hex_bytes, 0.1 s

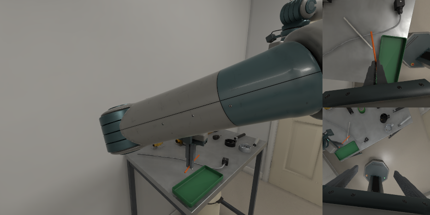R 444 78 536, 0 100 0, 100 0 6, 128. L 121 409 586, 0 100 1, 81 1 -58, 5. Camera 1326, -1 24 97, 100 2 0

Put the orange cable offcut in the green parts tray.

80080080080080080000076D8D88058018048C6FFF
